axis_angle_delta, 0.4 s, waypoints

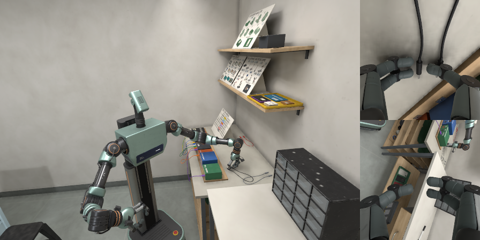R 506 -302 1070, -1 81 -59, -1 58 81, 21, tips 0 -20 129, 12 19 130, -12 18 131. L 423 587 828, -14 -12 -98, -14 -98 14, 20, tips 0 19 129, 12 -18 130, -12 -18 131. Base. Camera 1148 -598 1800, -70 62 -35, 68 73 -8

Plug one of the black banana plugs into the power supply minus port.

right position: 0.1 -0.1 0.0; rotation: -0.41 0.27 -0.87 0.6; gripper: 2.2; thumb: 0.0 0.0 0.0; index: 0.0 0.0 0.0; middle: 0.0 0.0 0.0
left position: 0.0 -0.1 -0.5; rotation: -0.76 0.19 0.62 0.2; gripper: 1.5; thumb: 0.0 -0.4 0.0; index: 0.0 0.4 0.1; middle: 0.0 0.4 0.0
base: 0.0 0.0 0.0
